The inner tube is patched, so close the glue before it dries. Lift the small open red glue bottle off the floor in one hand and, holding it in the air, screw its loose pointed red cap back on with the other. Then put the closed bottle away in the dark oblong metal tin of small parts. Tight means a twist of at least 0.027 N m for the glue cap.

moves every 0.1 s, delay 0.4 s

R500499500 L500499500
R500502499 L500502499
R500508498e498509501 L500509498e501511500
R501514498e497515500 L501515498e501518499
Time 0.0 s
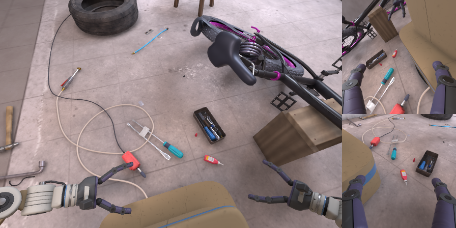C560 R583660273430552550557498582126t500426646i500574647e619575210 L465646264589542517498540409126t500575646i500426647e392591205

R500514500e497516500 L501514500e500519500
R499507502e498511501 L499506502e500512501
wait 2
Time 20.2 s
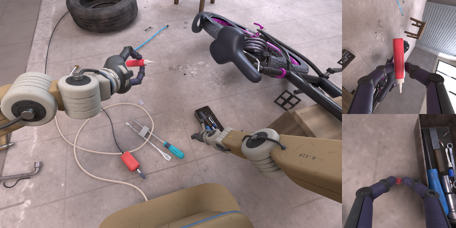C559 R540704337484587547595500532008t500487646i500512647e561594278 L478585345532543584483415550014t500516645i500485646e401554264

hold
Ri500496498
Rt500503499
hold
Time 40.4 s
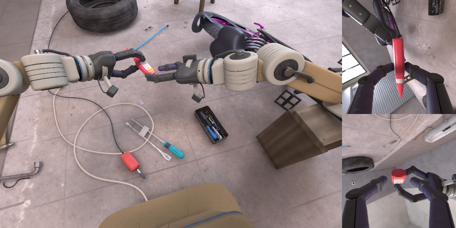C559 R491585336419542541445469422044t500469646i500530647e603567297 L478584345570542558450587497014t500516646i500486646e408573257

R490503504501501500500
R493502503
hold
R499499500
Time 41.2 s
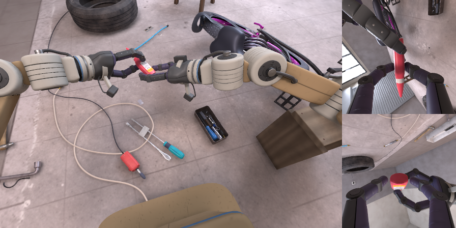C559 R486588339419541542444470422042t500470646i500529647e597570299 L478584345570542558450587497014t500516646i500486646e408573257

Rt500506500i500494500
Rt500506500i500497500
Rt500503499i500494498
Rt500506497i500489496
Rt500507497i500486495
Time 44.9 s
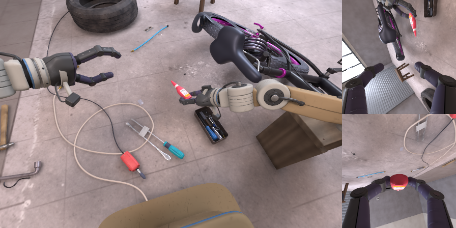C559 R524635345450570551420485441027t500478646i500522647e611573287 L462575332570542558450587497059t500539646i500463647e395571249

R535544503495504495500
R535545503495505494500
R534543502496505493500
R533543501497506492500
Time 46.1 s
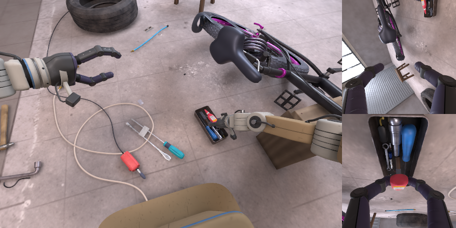C559 R561688347486587547407505463027t500478646i500522647e598587282 L462575332570542558450587497059t500539646i500463647e395571249

R500498500
hold
hold
R499501500
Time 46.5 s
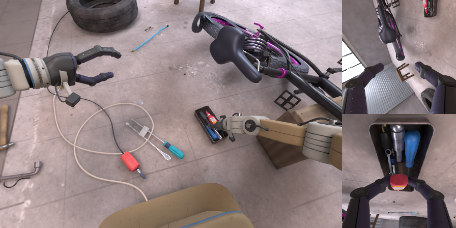C559 R561689347488587547407507463027t500478646i500522647e595588282 L462575332570542558450587497059t500539646i500463647e395571249

R500505500
R500510500
R501513499
R500514499
R500512500501501501500
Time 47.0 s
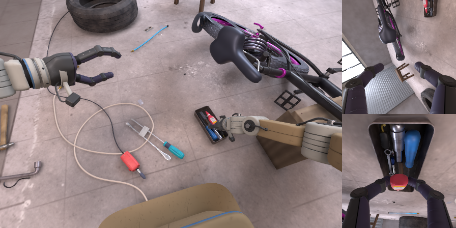C559 R561692347488587548407507463027t500478646i500522647e594588282 L462575332570542558450587497059t500539646i500463647e395571249

R500510500
R500508498
R500504498500500499500
Re470500502
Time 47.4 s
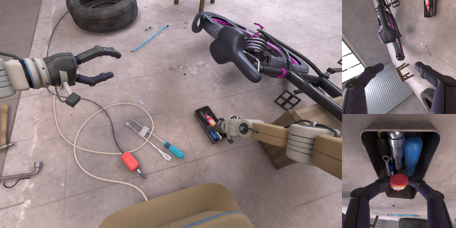C559 R561698347487587548407506464027t500478646i500522647e584591282 L462575332570542558450587497059t500539646i500463647e395571249

L500499499
R500499497i500489498e491501499
Re496501499
hold
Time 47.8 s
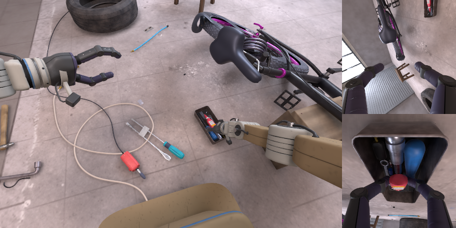C559 R561700347486587548407506464027t500477646i500520645e571592283 L462575332570542558450587497059t500539646i500463647e395571249

hold
hold
hold
hold
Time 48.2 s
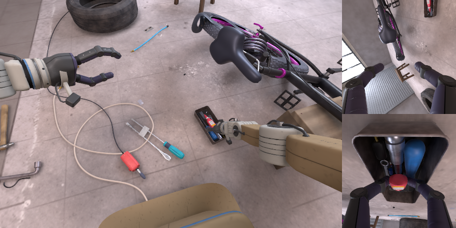C559 R561700348487587548407506464027t500477646i500521645e569592283 L462575332570542558450587497059t500539646i500463647e395571249

hold
hold
hold
hold
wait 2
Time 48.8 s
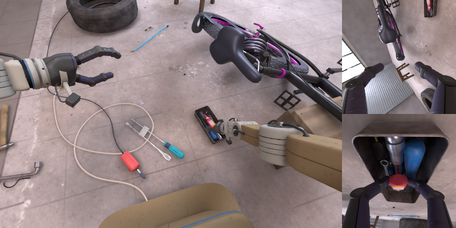C559 R561700348487587548407506464027t500477646i500521645e569592283 L462575332570542558450587497059t500539646i500463647e395571249

hold
R500499497e514501500
R500497497t500509498i500492499
R500496496t500503499i500497499
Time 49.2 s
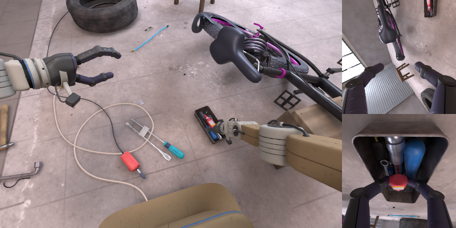C559 R561700348487587548407506464027t500477646i500521645e569592283 L462575332570542558450587497059t500539646i500463647e395571249

Rt500499500i500500499
Rt500496500i500502499
R500496498t500496500i500504500
Ri500504500
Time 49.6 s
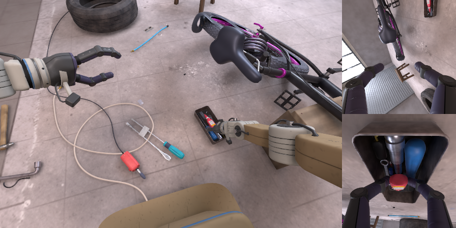C559 R561700347487587548407506464029t500477646i500522646e578591283 L462575332570542558450587497059t500539646i500463647e395571249

hold
hold
Ri500504501
hold
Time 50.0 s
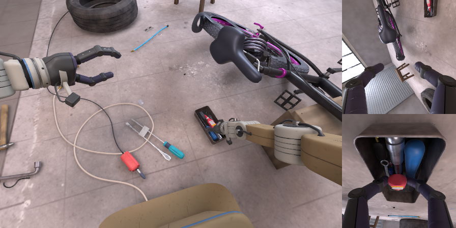C559 R561699347487587548407506464034t500472647i500523645e579591283 L462575332570542558450587497059t500539646i500463647e395571249

Ri500505501
R499496499
R499491499
R500485499i500505501
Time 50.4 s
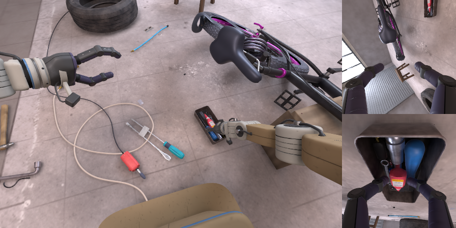C559 R561699347487587548407506464035t500472647i500523645e579591283 L462575332570542558450587497059t500539646i500463647e395571249

R501478499t500499499i500502500
R502471495t500489499i500511500
R503463491t500490500i500510500
R504458487
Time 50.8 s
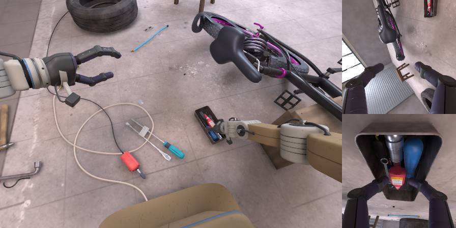C559 R561697347487587548407506464039t500472647i500527646e586590283 L462575332570542558450587497059t500539646i500463647e395571249

R504455486
R504460487
R503471490
R501483494
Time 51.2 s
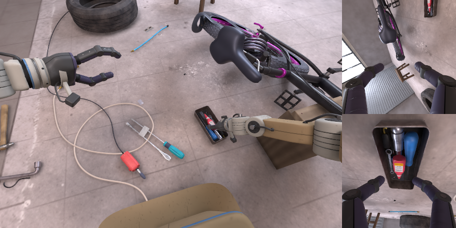C559 R562680342488587548407507464058t500462646i500537646e604582282 L462575332570542558450587497059t500539646i500463647e395571249

hold
hold
hold
R500498500
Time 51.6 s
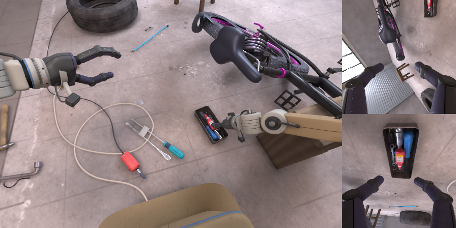C559 R563669339487587548407506464059t500462646i500537646e614576281 L462575332570542558450587497059t500539646i500463647e395571249

hold
hold
hold
hold
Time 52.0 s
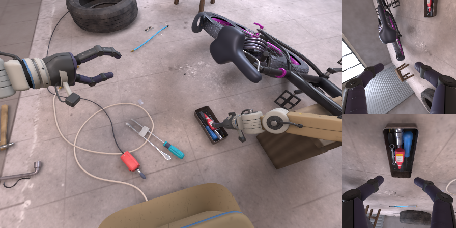C559 R563669339487587548407506464059t500462646i500537646e614576281 L462575332570542558450587497059t500539646i500463647e395571249

hold
hold
hold
hold
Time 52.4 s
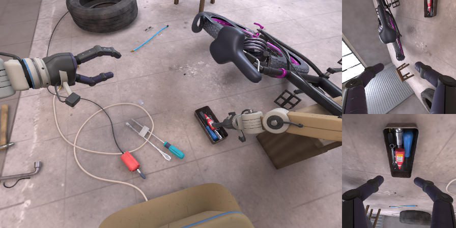C559 R563669339487587548407506464059t500462646i500537646e615576281 L462575332570542558450587497059t500539646i500463647e395571249

done
